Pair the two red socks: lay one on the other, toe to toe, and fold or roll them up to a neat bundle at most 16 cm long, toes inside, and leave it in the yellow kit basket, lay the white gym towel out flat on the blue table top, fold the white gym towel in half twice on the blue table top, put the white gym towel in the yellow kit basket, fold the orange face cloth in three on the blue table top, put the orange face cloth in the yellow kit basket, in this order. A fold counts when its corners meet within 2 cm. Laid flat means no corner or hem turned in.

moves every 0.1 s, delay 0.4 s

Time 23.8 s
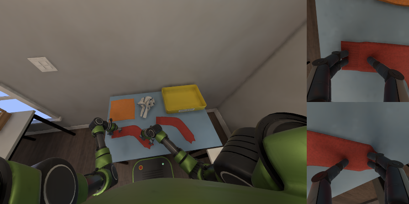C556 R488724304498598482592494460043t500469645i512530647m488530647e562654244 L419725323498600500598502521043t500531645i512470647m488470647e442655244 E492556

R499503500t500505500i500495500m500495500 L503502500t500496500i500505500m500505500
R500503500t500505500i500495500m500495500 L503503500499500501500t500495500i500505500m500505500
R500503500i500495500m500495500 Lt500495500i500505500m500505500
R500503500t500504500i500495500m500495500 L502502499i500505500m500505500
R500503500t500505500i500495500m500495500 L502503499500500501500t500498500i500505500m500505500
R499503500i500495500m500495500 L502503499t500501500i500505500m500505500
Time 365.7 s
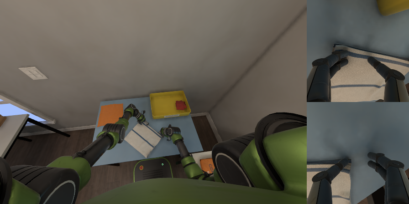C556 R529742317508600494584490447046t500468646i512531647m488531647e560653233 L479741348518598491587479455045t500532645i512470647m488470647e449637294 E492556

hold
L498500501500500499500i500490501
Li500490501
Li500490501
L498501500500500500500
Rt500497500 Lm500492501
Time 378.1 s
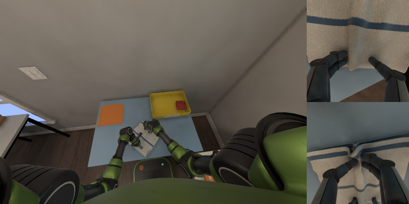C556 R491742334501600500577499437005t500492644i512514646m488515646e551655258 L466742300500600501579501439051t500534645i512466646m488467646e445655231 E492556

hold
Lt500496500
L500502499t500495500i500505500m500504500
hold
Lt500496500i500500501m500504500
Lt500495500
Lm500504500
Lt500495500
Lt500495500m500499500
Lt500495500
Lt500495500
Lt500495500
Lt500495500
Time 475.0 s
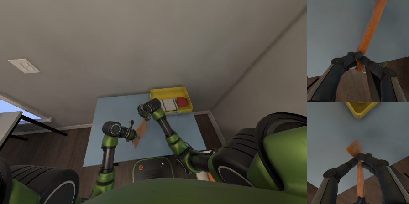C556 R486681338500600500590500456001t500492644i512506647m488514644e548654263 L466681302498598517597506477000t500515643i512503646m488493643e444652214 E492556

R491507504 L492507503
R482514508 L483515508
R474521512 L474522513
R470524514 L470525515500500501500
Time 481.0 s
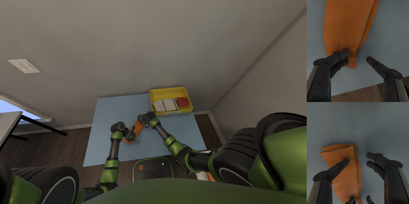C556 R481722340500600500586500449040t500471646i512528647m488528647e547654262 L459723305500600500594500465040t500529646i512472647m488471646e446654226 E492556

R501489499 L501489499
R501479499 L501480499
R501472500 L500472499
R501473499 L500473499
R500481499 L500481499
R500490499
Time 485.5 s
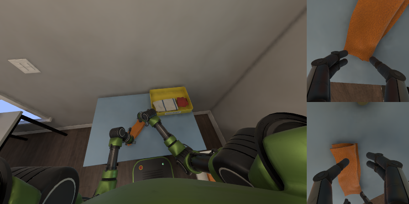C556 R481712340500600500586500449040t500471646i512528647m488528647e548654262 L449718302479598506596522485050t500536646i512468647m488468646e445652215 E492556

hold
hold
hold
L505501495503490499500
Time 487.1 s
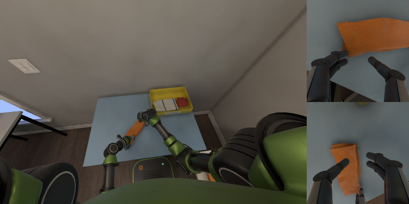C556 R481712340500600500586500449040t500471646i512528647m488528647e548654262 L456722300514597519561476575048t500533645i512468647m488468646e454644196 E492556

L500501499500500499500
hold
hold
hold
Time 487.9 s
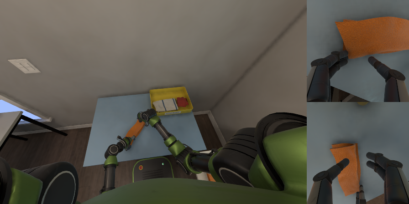C556 R481712340500600500586500449040t500471646i512528647m488528647e548654262 L456724300515597520560475576048t500533645i512469646m488468646e455645196 E492556

hold
L504499498
L503494498
L502488498
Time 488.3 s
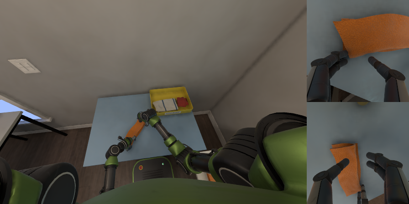C556 R481712340500600500586500449040t500471646i512528647m488528647e548654262 L458724299515597520560475576048t500533645i512469646m488468646e453644195 E492556

L501480499
L500475499i500501500
L500480499
hold
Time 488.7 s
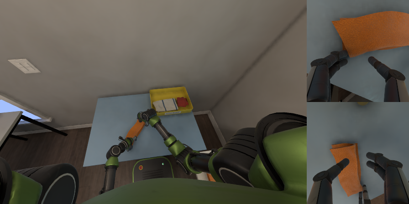C556 R481712340500600500586500449040t500471646i512528647m488528647e548654262 L460723298515597520560475576049t500533645i512467647m488468646e451644194 E492556

hold
L501499500
hold
hold
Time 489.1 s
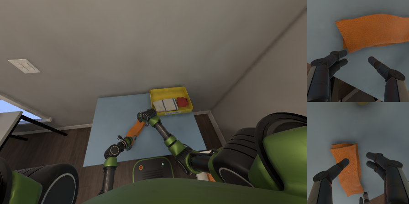C556 R481712340500600500586500449040t500471646i512528647m488528647e548654262 L460716298515597520560475576049t500533645i512467647m488468646e452643192 E492556

L495501494490501507500
L489503489481501514500
L485505487474501520500
L484507487474500521500
L488509491482499515500
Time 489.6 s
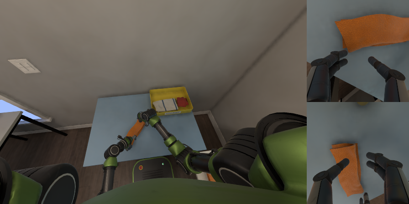C556 R481712340500600500586500449040t500471646i512528647m488528647e548654262 L460716298515597520560475576049t500533645i512467647m488468646e452643192 E492556

L493513494490499508500
L498516496
L500516497499500501500
L500511498
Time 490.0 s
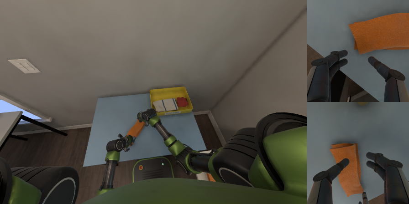C556 R481712340500600500586500449040t500471646i512528647m488528647e548654262 L455718294494599492563510577049t500533645i512467647m488468646e444647200 E492556

hold
hold
hold
L498501497
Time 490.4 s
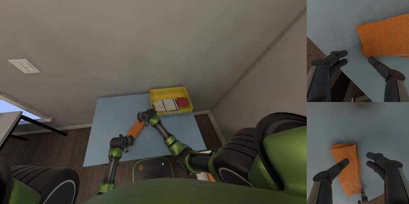C556 R481712340500600500586500449040t500471646i512528647m488528647e548654262 L453723292490598486562517577049t500533645i512467647m488468646e444648202 E492556

L496501495
L493501493
L493501492
L494501493
L497499495500500501500
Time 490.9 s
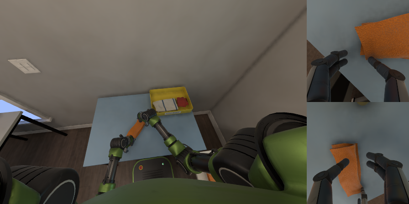C556 R481713340500600500586500449040t500471646i512528647m488528647e548654262 L453724292490599487562517577048t500533645i512467647m488468646e444648202 E492556

L499493497
L499486498
L500477499t500498500
L500472499t500499500
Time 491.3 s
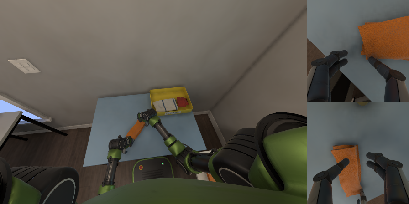C556 R481712340500600500586500449040t500471646i512528647m488528647e548654262 L451724291490599487562517577049t500534645i512467647m488468646e445647200 E492556

L501478499
L501488499
hold
hold
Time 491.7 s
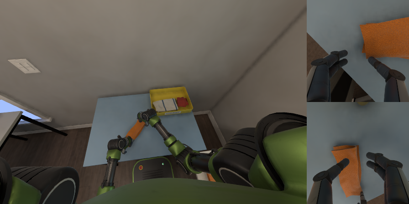C556 R481712340500600500586500449040t500471646i512528647m488528647e548654262 L451719290489599487562517577048t500533645i512467647m488468646e445646199 E492556

L500499499
hold
R500500500500496500500t500496500i500504500m500504500 L500499500
R498500501500489500500 L499500502502499500500
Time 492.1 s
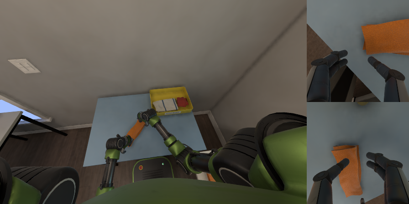C556 R481712340500600500586500449040t500471646i512528647m488528647e548654262 L451715290489599487561517577048t500533645i512467647m488468646e445646198 E492556

R496501503500480500500 L498500505503499499500
R495502504500471501500 L497500506504499499500
R493502505500464501500 L496500508505499499500
R493502505500460502500 L496500509506499499500
R492502505499458502500 L496500509506499499500
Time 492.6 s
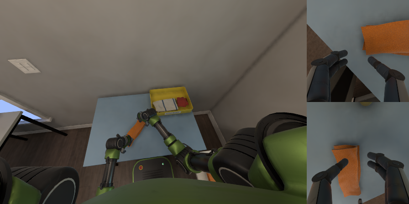C556 R481713340500600500590500456046t500468646i512531647m488531647e548654263 L450715291489599488561516577048t500533645i512467647m488468646e445646198 E492556

R492502505499458502500 L496500509506498498500
R492502506499458502500 L496501508506498498500
R493503505499458502500 L496501508507498498500
R494503505499458502500 L497502507507499499500
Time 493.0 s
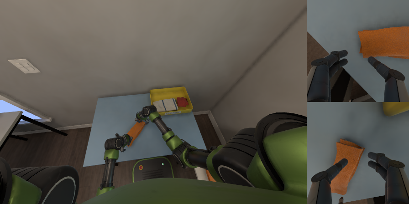C556 R478714342499600500600501496048t500467646i512532647m488532647e544653268 L449715294491599493560511579048t500533645i512467647m488468646e447646198 E492556

R494504504499459501500 L497502506506499499500
R495504503500463501500 L498504505505499499500
R495505502500470501500 L498505505504499499500
R496510502500479501500 L498509505
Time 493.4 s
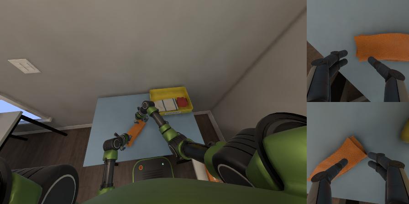C556 R476715344498600498589503545048t500467646i512532647m488532647e539650279 L448715297493600500559504581048t500533645i512467647m488468646e449646198 E492556

R496517503 L498516505502500500500
R498523502 L499522503
R499525501 L500525502501500500500
R500521500500500500500 L500521500
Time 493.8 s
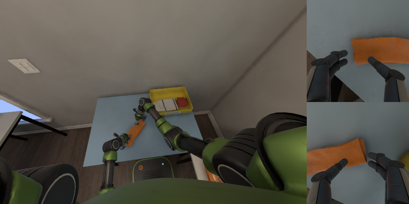C556 R474717345497600497563504578048t500467646i512532647m488532647e532645288 L447717299495600506558498581048t500533645i512467647m488468646e451646197 E492556

L500513499
hold
R501504499
Lt500501500
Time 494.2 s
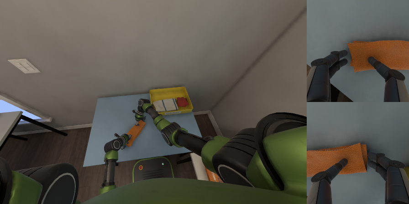C556 R473725346498600496558504581048t500467646i512532647m488532647e529641293 L446724301495600507558497581048t500533645i512467647m488468646e451647199 E492556

Lt500502501
Rt500504500i500495500m500496500 Lt500497501i500505499m500504500
R500504498t500505500m500495500 L501503499t500496501i500506499m500505500
R499503497i500495500 L501503500
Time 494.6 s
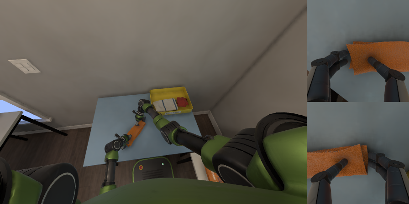C556 R472726347497600496558505582047t500467645i512532647m488532647e527640296 L446726301495600508558496581047t500532645i512467647m488468646e451647201 E492556

R499503497t500499500i500495500m500495500 L502503501t500495500i500505500m500505500
R499503497i500495500m500495500 L502503501i500504500m500505500
R499504497i500495500m500495500 L502504501t500496500i500504500
R499503496t500498501i500494500m500495500 L501504501t500496500i500504500m500505500
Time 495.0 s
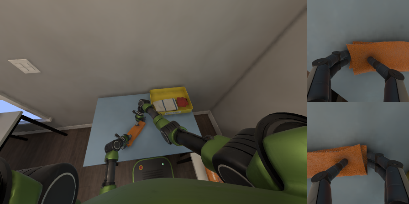C556 R472726346497600496558505582043t500469645i512528647m488528647e527640296 L446726302495600509558496581042t500531645i512472646m488471646e451647201 E492556

R499503496i500494500m500495500 L501503500i500504500m500505500
R498503496i500494500m500495500 L501503500t500497501i500504500
R498503496i500494500m500495500 L501504501t500497501i500504500m500505500
R498503495i500494500m500495500 L502504501t500497501i500504500m500505500
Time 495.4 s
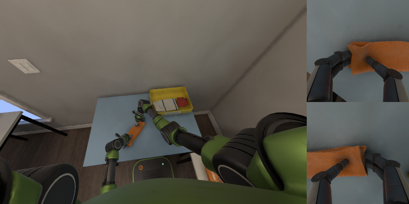C556 R472726346497600496558505582036t500470644i512523647m488523647e527640295 L447726302495600508558496581033t500526645i512476646m488476646e450647201 E492556

R498503495i500494500m500495500 L502504501t500496500i500504500m500505500
R498503495i500494500m500495500 Lt500497501i500504500m500505500
R498503495i500494500m500495500 L501504500t500497501i500504500m500505500
R498503495i500494499m500494499 L501503500t500497501i500504500m500505500
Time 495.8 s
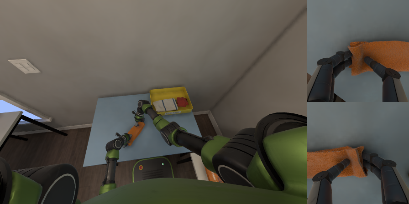C556 R471726345497600496558505582027t500473644i512517647m488518647e527641294 L447726303495600508558496581025t500522645i512480646m488481647e450647202 E492556

R498502494i500493499m500494499 L501503501t500496501i500504501m500506500
Ri500493499m500494500 L501503501t500496500i500505500m500506499
R499502495 L501502500t500502500i500505500m500507499
R499501496i500494500m500495500 Li500507499m500507499
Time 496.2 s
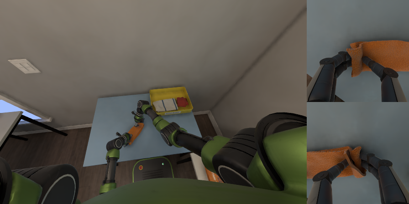C556 R470726344497600496558505582022t500473644i512511647m488513647e527641294 L448726304495600508558496581017t500518645i512484646m488485647e449648202 E492556

Ri500494500m500494500 Lm500507499
R500502497m500494500 Li500506500m500507499
Rm500494499 Li500506500m500502499
Rt500505499i500494497m500496497 Lt500502501i500506499
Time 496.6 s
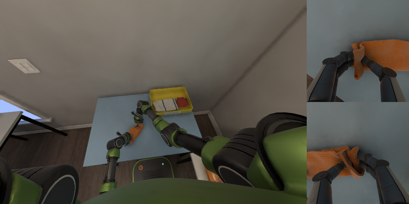C556 R470726343497600496558505581018t500472645i512506647m488508647e527641293 L448725305495600508558496581011t500517645i512488647m488488647e449648203 E492556

Rt500511498i500491495m500493496 Li500508499
Rt500514497i500489494m500491495 Lt500499500i500504498m500504498
Lt500495498i500507496m500508497
Rt500512497 Lt500490497i500510495m500512496
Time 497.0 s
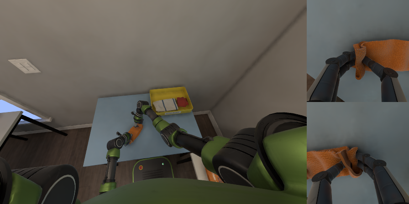C556 R470726343497600496558505582015t500470645i512502648m488503647e528642293 L449726304495600508558497581010t500518645i512493648m488490647e449648203 E492556

R502501499i500491496 L501501500t500489496i500511495m500512496
hold
R502501499 Lm500510496
hold
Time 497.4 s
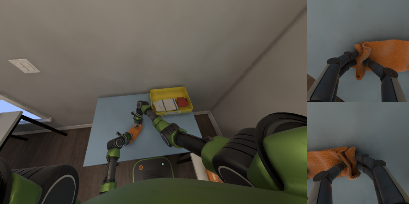C556 R470726343497600496558505582009t500473644i512500646m488499645e528642293 L449726305495600508558497581007t500518644i512495647m488492646e449648203 E492556

hold
R502490499 L501490499
R502478499 L501478499
R501464499 L501464499
R501456499m500494497 L500457499
R501455498 L501455498
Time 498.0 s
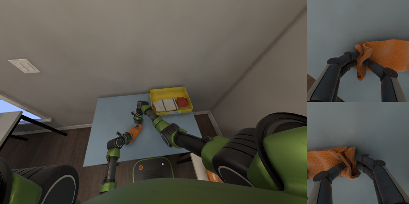C556 R470725343497600496558505581009t500474644i512499646m488499645e528642292 L449725305495600507558497581005t500517644i512496646m488494646e449648203 E492556

R501459499 L500459499
R501473499 L501472500
hold
R500496500
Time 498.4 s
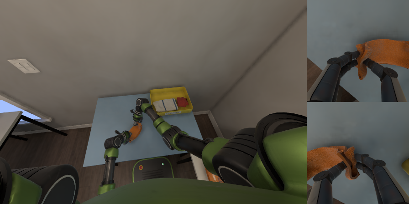C556 R470712342497600497558504581008t500474644i512499646m488500645e530644288 L449712304495600508558497581005t500517644i512496646m488494646e449647200 E492556

hold
hold
hold
R513493505503503500500 L507493508502503500500
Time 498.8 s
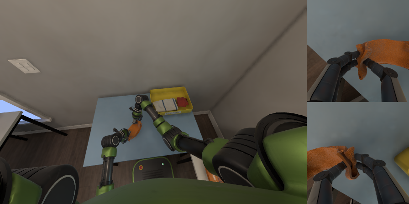C556 R470705342497600497558504581008t500474644i512499646m488500645e531645288 L449705304495600507558497581005t500517644i512496646m488494646e449647200 E492556

R525487512507507500500 L515487519503507500500
R539480519511511501500 L523480530505511500500
R546478524513513501500 L528477537506513500500
R551478527513514501500 L533478542506514500500
R555481530512514501500m500493497 L537481546506514501500
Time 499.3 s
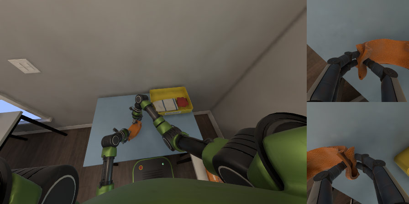C556 R471704343498600497558504581008t500474644i512499646m488500645e531645287 L449704305495600508559497581005t500517644i512496646m488494646e449647200 E492556

R558487532509514502500 L541487549505514502500
R560493534507514503500 L545492553505514503500
R562497535505514504500t500511497 L547496555505514503500
R562498536504514504500 L548497555505514503500
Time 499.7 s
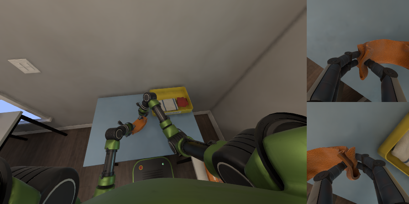C556 R485697351497599511569494572008t500475644i512499646m488500645e539649281 L458697317496599515569492572004t500517644i512496646m488495646e444651210 E492556

R562498536504514504500i500491495 L548497555504514503500
R561498535504514503500 L549497555504514504500
R561498535505514503500 L548498555505514504500
R561498535505514503500 L548498555505514504500
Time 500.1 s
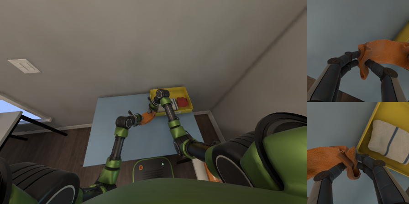C556 R505694363496598521580491559007t500475644i512499646m488500645e547650280 L473694335496598521581491559004t500517644i512497646m488495646e444654229 E492556

R561498535505514504500 L547498555505514503500
R561499534504514504500 L547498554504514503500
R557503533504513504500 L544503551504513503500
R551510530504512503500 L539510548504512503500
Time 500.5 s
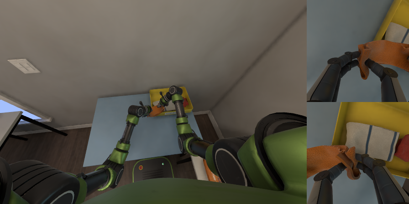C556 R529694377495596526590493542007t500475644i512499646m488500645e554649284 L491694357495596527590493542004t500517644i512497646m488496646e452653255 E492556

R539521524503510502500 L530521540503510503500
R528530518501508502500 L522530531502508502500
R517535512499506501500 L513536522501506502500
R511534509497505500500 L507536515500504501500
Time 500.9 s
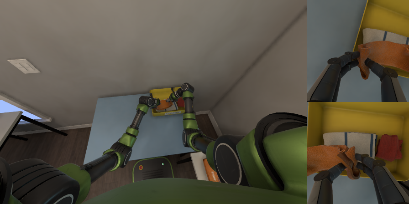C556 R547694387495595531596496529007t500475644i512499646m488500645e558647289 L506694373495595531596496529003t500517644i512497646m488496646e459648271 E492556

R505532505494503499500 L502534508
R502529503491501499500 L499531503
R500527501489500498500 L498529500
R499524500489500498500 L499525499
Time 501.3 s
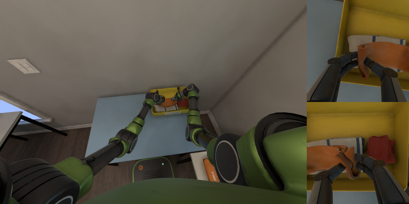C556 R559703395495594533598499519007t500475644i512499646m488500645e562644295 L515703386495594534598499518003t500517644i512497646m488496646e466639284 E492556

R499516499 L499517498
hold
R499501498499500500500
R499499498
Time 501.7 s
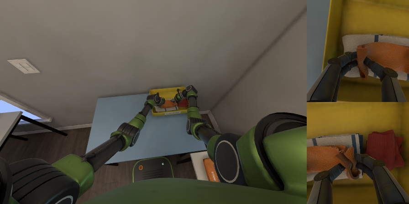C556 R561714396497597524599499517007t500475644i512499646m488500645e564639303 L516714388495594534599499517003t500517644i512497646m488496646e468634291 E492556

L499500498
hold
hold
hold
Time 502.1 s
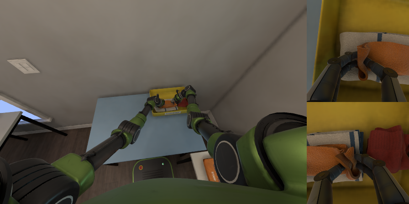C556 R561719396498598518599499517007t500475644i512499646m488500645e565635309 L516719388495594534599499517003t500517644i512497646m488496646e469633293 E492556

R501498498i500492496 L498498498i500508496m500507497
R502497499t500507499i500501499m500501499 L497497498t500495498i500500498m500499499
R503497499t500500501i500517501m500517501 L495497498t500505501i500485501m500486501
R504496499t500495501i500526501m500525501 L495497498t500512502i500478501m500477501
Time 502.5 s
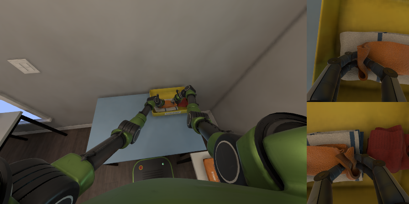C556 R561719396498598517599499517007t500475644i512499646m488500645e565634309 L516719388495594534599499517003t500517644i512497646m488496646e469632293 E492556

R504496499t500494501i500523500m500525501 L495497498t500514502i500476501m500477501
R504496499t500494500i500520499m500518500 L496496498t500513501i500484500
R503496500t500495501i500510500m500509500 L496496498t500509500i500492500m500493500
R503495500i500504500m500503500 L496496498t500506500i500498500
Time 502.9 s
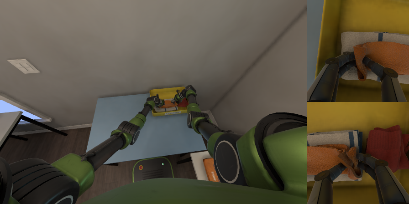C556 R561718397498598517599500517015t500475645i512508647m488508646e565634309 L515718388495594534599499517012t500518644i512490646m488489646e469633292 E492556

R503495500 L496497498
R504495499t500501500 L496496498t500499500
R504496499 L496496498t500497500
R504496499t500502499 L496496498t500496500
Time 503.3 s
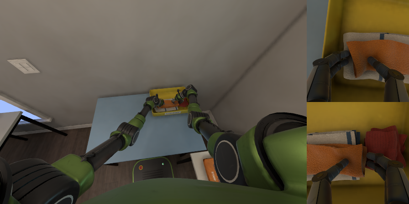C556 R563717397498598517599499517043t500469646i512529646m488529647e566634309 L514717388495594534599499517045t500533646i512471647m488471647e468634291 E492556

L497497499
Rt500501500
hold
R499498499
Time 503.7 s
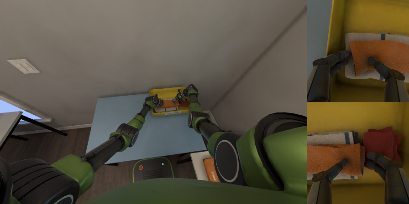C556 R565716397498598517599499517043t500469646i512529647m488529647e566634309 L513717387495594534599499517044t500532646i512471647m488471647e467636290 E492556

hold
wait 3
R498498498 L498498498
hold
hold
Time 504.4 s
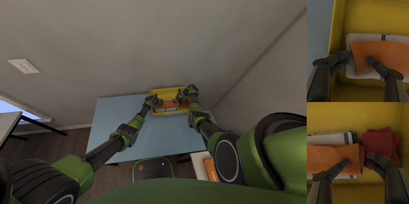C556 R565716397498598517599499517042t500470646i512529647m488529647e567634309 L512716387495594534599499517043t500530646i512471647m488471647e466636289 E492556

L498499498
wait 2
R499490498 L498490499
R499480499 L499481499
R499469499 L499470499
R499464498 L499464498
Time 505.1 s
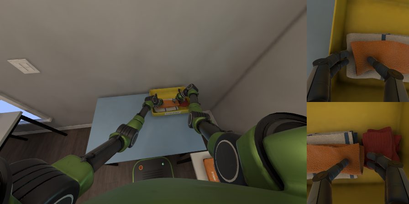C556 R565716397498598517599499517042t500470646i512529647m488529647e566634309 L512716387495594534599499517042t500530646i512471647m488471647e466636289 E492556

R499462498 L499461498
R499465498 L499465498
R499475499 L499475499
hold
